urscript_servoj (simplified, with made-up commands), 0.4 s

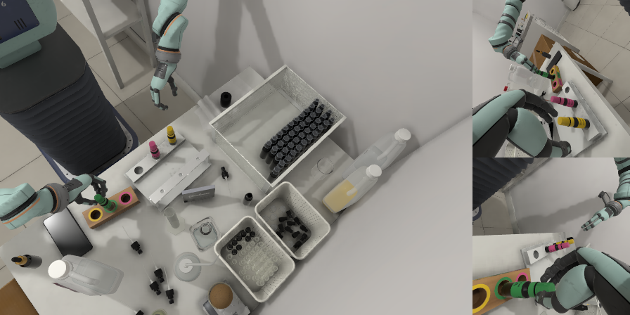R joints 78 47 -62 83 127 -69 -59, 572 -62 133, 31 13 -94, -38 92 0, 12, tips 12 24 105, 20 48 105, 5 49 105. L joints 96 95 -97 126 103 -31 -23, 470 246 169, 30 8 -95, -30 95 -1, 38, tips 12 -14 104, 20 -65 105, 6 -65 105. Torso joints 186. Base. Camera 917 9 928, -23 32 -92, 66 74 9
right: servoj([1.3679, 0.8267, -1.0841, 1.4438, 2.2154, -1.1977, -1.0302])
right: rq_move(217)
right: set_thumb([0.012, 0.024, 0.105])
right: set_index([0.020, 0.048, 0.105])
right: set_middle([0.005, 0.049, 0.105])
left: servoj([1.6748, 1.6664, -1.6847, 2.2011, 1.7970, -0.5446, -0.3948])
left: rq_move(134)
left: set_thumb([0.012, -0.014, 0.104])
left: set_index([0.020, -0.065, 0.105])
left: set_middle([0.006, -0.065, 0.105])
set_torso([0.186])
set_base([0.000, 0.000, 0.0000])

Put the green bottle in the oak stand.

right: servoj([1.3595, 0.8119, -1.0933, 1.4354, 2.2023, -1.1939, -1.0279])
right: rq_move(255)
right: set_thumb([0.013, 0.031, 0.103])
right: set_index([0.019, 0.045, 0.104])
right: set_middle([0.005, 0.045, 0.104])
left: rq_move(133)
left: set_thumb([0.012, -0.014, 0.105])
set_base([0.000, 0.000, 0.0002])
